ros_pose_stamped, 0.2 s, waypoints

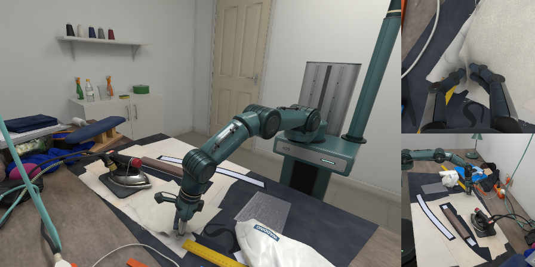R 668 -138 14, 12 -21 -97, -70 -72 7, 6, tips 0 -12 122, 10 8 123, -10 9 122. Camera 967 199 485, -70 -62 -36, -67 74 3
pose: {position: {x: 0.6685, y: -0.1378, z: 0.0141}, orientation: {x: 0.921, y: -0.370, z: 0.094, w: 0.074}}
gripper: {position: 0.0061}
thumb: {thumb_x: 0.0000, thumb_y: -0.0119, thumb_z: 0.1219}
index: {index_x: 0.0097, index_y: 0.0084, index_z: 0.1233}
middle: {middle_x: -0.0097, middle_y: 0.0088, middle_z: 0.1216}

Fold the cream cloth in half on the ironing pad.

pose: {position: {x: 0.6667, y: -0.1387, z: 0.0106}, orientation: {x: 0.921, y: -0.370, z: 0.092, w: 0.075}}
gripper: {position: 0.0000}
thumb: {thumb_x: 0.0000, thumb_y: -0.0079, thumb_z: 0.1229}
index: {index_x: 0.0097, index_y: 0.0034, index_z: 0.1233}
middle: {middle_x: -0.0097, middle_y: 0.0068, middle_z: 0.1236}
